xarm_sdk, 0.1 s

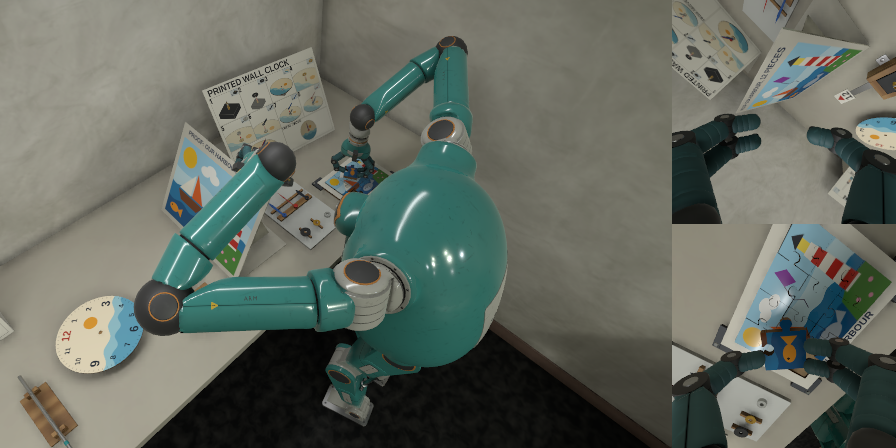R 301 -313 65, 6 -1 -100, -93 -36 -5, 37, tips 0 -27 130, 12 27 131, -12 27 131. L 404 102 351, 61 -22 -76, -26 85 -46, 45, tips 0 31 130, 12 -31 131, -12 -31 131. Base. Camera -60 604 1077, 24 -56 -80, -88 -47 7
right.set_servo_cartesian([301.4, -313.5, 64.9, -177.1, -1.5, -68.8])
right.set_gripper_position(252)
right.move_thumb(0.0, -27.2, 129.6)
right.move_index(11.5, 27.1, 130.7)
right.move_middle(-11.5, 27.3, 130.5)
left.set_servo_cartesian([404.5, 101.5, 350.5, -148.6, 27.4, -147.2])
left.set_gripper_position(303)
left.move_thumb(0.0, 31.5, 129.9)
left.move_index(11.5, -30.7, 131.1)
left.move_middle(-11.5, -30.6, 131.1)
base.move(0.0, 0.0, 0.0)

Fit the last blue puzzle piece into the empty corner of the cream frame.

right.set_servo_cartesian([276.6, -289.3, 58.9, -178.0, 0.1, -89.3])
right.set_gripper_position(151)
right.move_thumb(0.0, -22.3, 127.7)
right.move_index(11.5, 23.5, 129.4)
right.move_middle(-11.5, 23.3, 129.5)
left.set_servo_cartesian([404.6, 101.6, 350.3, -148.6, 27.4, -147.2])
left.set_gripper_position(305)
left.move_thumb(0.0, 31.6, 129.9)
left.move_index(11.5, -30.9, 131.0)
left.move_middle(-11.5, -30.8, 131.0)
